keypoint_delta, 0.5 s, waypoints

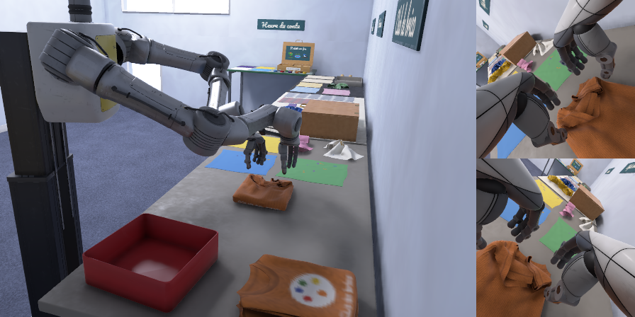R 187 485 1318, 2 100 3, 28 -4 96, 45, tips 14 20 134, 25 81 136, 6 81 135, -11 81 131. L 77 486 1352, 2 100 2, -67 3 -75, 45, tips 14 -20 134, 25 -82 135, 7 -81 135, -11 -82 131. Base. Camera 586, 1 33 94, 100 -3 0

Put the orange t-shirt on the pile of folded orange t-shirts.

R484493451506506521499491531t500499500i500499500m500500500r500499500 L480494453517505515518489525t500500500i500500500m500500500 B500500500
